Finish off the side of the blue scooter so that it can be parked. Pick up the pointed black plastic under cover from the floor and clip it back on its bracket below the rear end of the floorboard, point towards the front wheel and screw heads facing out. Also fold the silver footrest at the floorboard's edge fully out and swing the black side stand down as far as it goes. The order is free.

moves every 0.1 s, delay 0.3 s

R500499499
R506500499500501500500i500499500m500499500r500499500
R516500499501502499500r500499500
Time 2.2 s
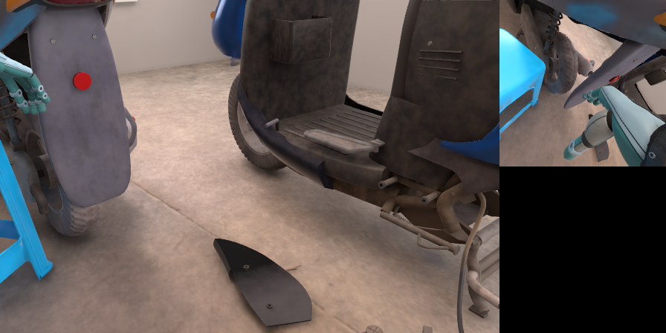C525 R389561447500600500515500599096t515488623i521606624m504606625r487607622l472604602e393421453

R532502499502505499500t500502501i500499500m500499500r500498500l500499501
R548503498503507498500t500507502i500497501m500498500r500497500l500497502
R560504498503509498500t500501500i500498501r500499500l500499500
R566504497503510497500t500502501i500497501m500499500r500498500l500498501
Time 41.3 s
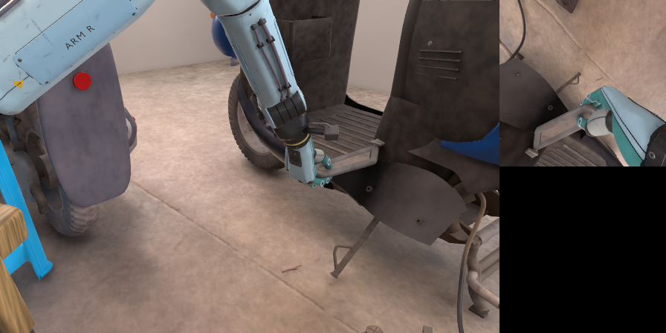C525 R548602476564536568474593475007t514545622i521568626m504565625r487569621l473562609e483488396

Rt500498500i500501500m500502500r500502500l500503500
Rt500492501i500504500m500505500r500505500l500507500
Rt500482501i500507499m500508500r500509500l500509500
Rt501481501i499508499m500508499r500510500l500510500
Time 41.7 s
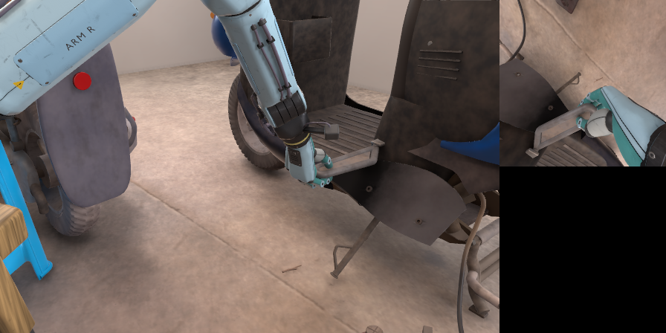C525 R548602476565536567474593475011t514543622i522570626m504567626r487571621l473563609e483489396

Ri499504500m500505500r500506500
Rt500493501i499500500m500501500r500501500
Ri500497500m500498500
R497498496499501500500i500497500r501498500
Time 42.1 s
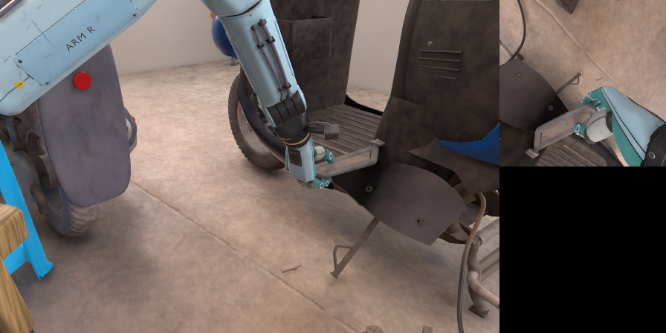C525 R548602476565536567474593475038t515524624i521578625m504576625r487581621l473575609e483489396

R493497491498502500500i500497500m500498500r501497500
R485496487r500497500
R476495483t500499500m499500500l500501500e481479508
R469491481t500496500i500502500m500503500r500501500l500503500e481477497
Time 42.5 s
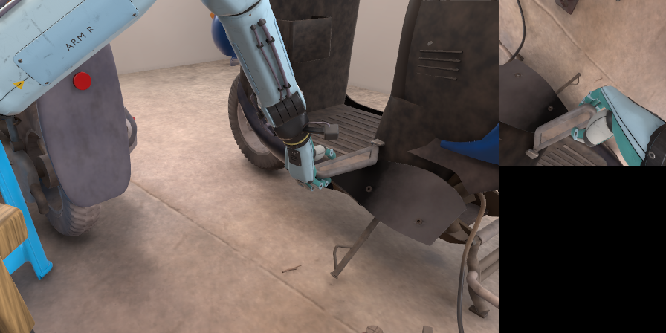C525 R547602474566537566474593474039t515521625i521574625m504574625r488579621l473576609e482488396

R464487477t500499500i500501500m500501500r500498500l499501500
R463482474t500497500i500503500m500503500r500502500l499503500
R463478473t500499500i500501500m500499500r500499500l500501500
R469478477t500496500i500504500m500503500r500504500l500504500
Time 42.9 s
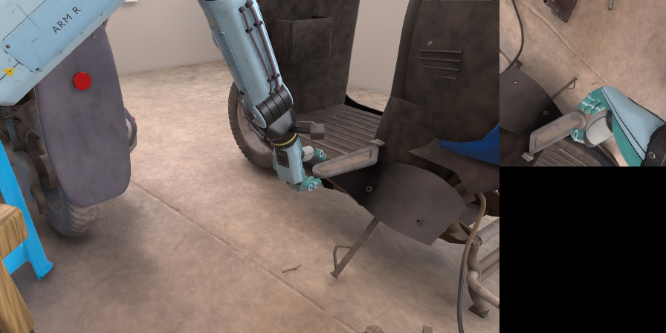C525 R538600468566537565474593473042t515518625i521575625m504576625r487578621l473578609e477480395

R476482482t500493500i500506500m500506500r500506500l500505500
R485488489t501492500i500507500m500508500r500507500l500504500
R492494494r500504500l500504500
Rl500503500
